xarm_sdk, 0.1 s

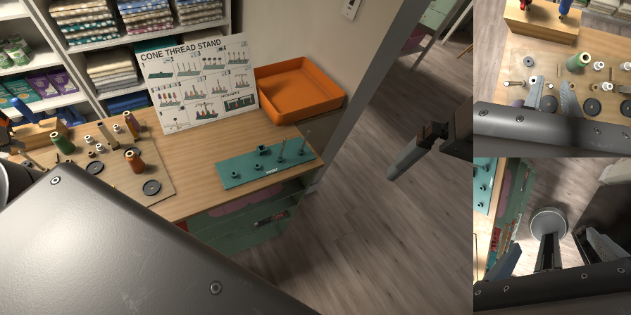R 362 -136 1269, 0 0 -100, 0 -100 0, 110. L 144 812 1016, 32 38 -87, 77 -64 0, 28. Base. Head 29 54. Camera 114 36 1526, 51 29 -81, 49 -87 0
right.set_servo_cartesian([362.0, -136.0, 1269.0, -179.9, 0.0, 0.0])
right.set_gripper_position(850)
left.set_servo_cartesian([143.7, 811.8, 1015.8, 179.8, -29.9, 50.4])
left.set_gripper_position(214)
base.move(0.0, 0.0, 0.0)
head.move(29.3, 54.2)

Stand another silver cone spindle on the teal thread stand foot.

right.set_servo_cartesian([362.0, -136.1, 1269.0, -179.9, -0.1, 0.0])
left.set_servo_cartesian([144.2, 811.1, 1003.1, 179.8, -29.9, 50.4])
base.move(0.2, 0.0, 0.0)
